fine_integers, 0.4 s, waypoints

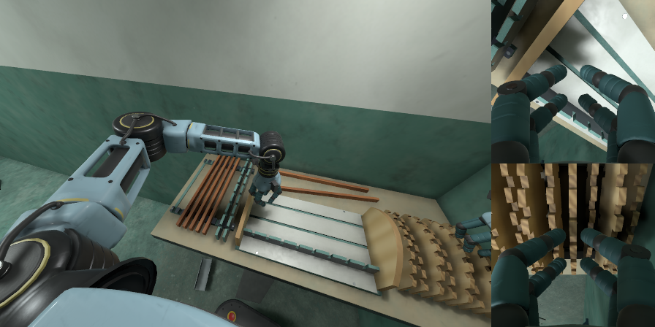R 524 -453 160, 0 0 -100, 13 -99 0, 15, tips 19 -15 131, 19 16 131, -19 16 131, -19 -16 131. L 451 106 129, -3 -1 -100, 77 -64 -2, 13, tips 19 15 131, 19 -14 131, -19 -14 131, -19 14 131. Base. Camera 129 32 619, 65 29 -70, 41 -91 0
52354,-45305,15995,-31304,-2063,65,1455,1857,-1505,13114,1857,1570,13139,-1857,1573,13137,-1857,-1572,13137,45056,10601,12912,-28414,-13305,485,1250,1858,1461,13111,1857,-1409,13129,-1857,-1402,13131,-1857,1418,13116,0,0,0

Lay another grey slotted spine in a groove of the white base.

52355,-45291,16001,-31313,-2064,68,1377,1857,-1527,13121,1857,1559,13143,-1857,1562,13142,-1857,-1560,13142,49677,20238,12805,-30845,-5866,252,1294,1858,1487,13142,1857,-1449,13142,-1857,-1440,13144,-1857,1448,13147,-24,3,-1
